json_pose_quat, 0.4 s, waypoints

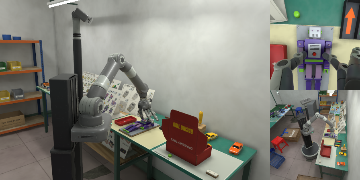R 405 542 881, 13 11 -99, 68 -73 1, 52, tips 0 -40 178, 30 120 161, 0 35 179, -30 122 159. Base. Camera 339 -1150 1558, -2 97 -24, 100 3 3
{"arm": {"position": [0.405, 0.542, 0.881], "rotation": [0.026, -0.927, -0.366, -0.080], "gripper": 0.052, "thumb": [0.000, -0.040, 0.178], "index": [0.030, 0.120, 0.161], "middle": [0.000, 0.035, 0.179], "ring": [-0.030, 0.122, 0.159]}, "base": [0.000, 0.000, 0.000]}

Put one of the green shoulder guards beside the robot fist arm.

{"arm": {"position": [0.405, 0.542, 0.903], "rotation": [0.026, -0.926, -0.366, -0.086], "gripper": 0.039, "thumb": [0.000, -0.032, 0.176], "index": [0.030, 0.125, 0.157], "middle": [0.000, 0.030, 0.178], "ring": [-0.030, 0.125, 0.156]}}
